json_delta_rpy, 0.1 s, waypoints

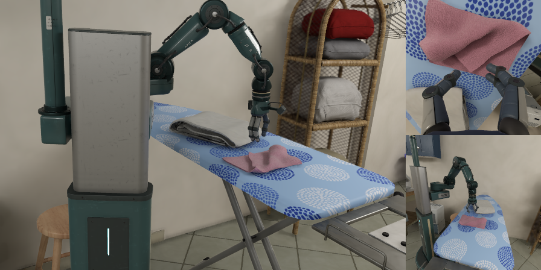R 150 -460 995, 4 -7 -100, -77 64 -7, 42, tips 0 -29 122, 10 28 123, -10 28 123. Camera -1167 -163 1385, 95 -8 -29, -6 -100 6

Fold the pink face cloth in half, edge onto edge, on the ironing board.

{"arm": {"position": {"x": 2.9, "y": 8.8, "z": -22.6}, "rotation": {"roll": 2.4, "pitch": 0.8, "yaw": -13.5}, "thumb": {"thumb_x": 0.0, "thumb_y": -0.1, "thumb_z": 0.0}, "index": {"index_x": 0.0, "index_y": 0.1, "index_z": -0.1}, "middle": {"middle_x": 0.0, "middle_y": 0.3, "middle_z": 0.0}}}
